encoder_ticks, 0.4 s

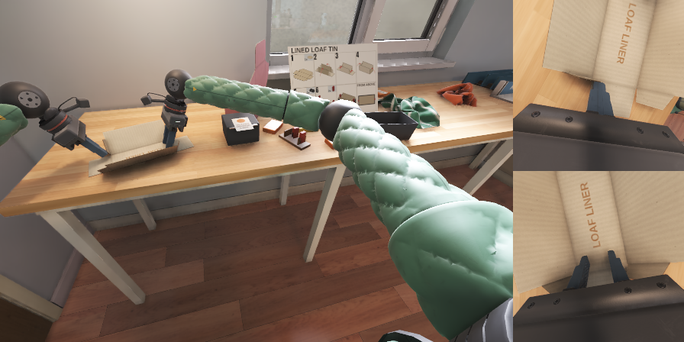R joints 85 20 -80 84 -79 79 -43, 827 124 16, -12 41 -91, 96 28 0, 35. L joints 67 57 -55 101 -87 86 -33, 805 322 27, 12 -40 -91, -96 -28 0, 0. Torso joints 493. Base. Camera 143 -19 412, 74 -20 -64, -26 -97 0
3011,2273,1137,3008,1145,2943,1555,35,2809,2693,1418,3198,1064,3022,1671,0,493,0,0,2048

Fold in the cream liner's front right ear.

3008,2272,1133,3008,1140,2941,1557,35,2788,2746,1434,3273,1084,3013,1696,0,493,0,0,2049
